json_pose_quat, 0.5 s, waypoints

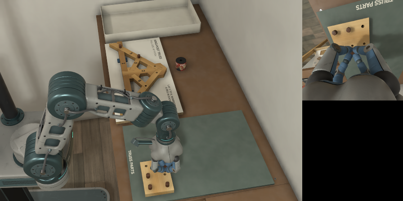R 525 -94 81, 0 0 -100, 75 66 0, 7, tips 0 -13 157, 13 0 157, 0 13 157, -13 0 157. Base. Camera 472 -750 1115, 1 68 -73, 100 -3 -2
{"arm": {"position": [0.525, -0.094, 0.081], "rotation": [0.001, 0.412, 0.911, 0.000], "gripper": 0.007, "thumb": [0.000, -0.013, 0.157], "index": [0.013, 0.000, 0.157], "middle": [0.000, 0.013, 0.157], "ring": [-0.013, 0.000, 0.157]}, "base": [0.000, 0.000, 0.000]}

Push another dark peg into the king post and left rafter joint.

{"arm": {"position": [0.523, -0.033, 0.115], "rotation": [0.123, 0.412, 0.902, 0.048], "gripper": 0.000, "thumb": [0.000, 0.007, 0.144], "index": [-0.018, 0.000, 0.135], "middle": [0.000, -0.017, 0.135], "ring": [0.017, 0.000, 0.136]}}
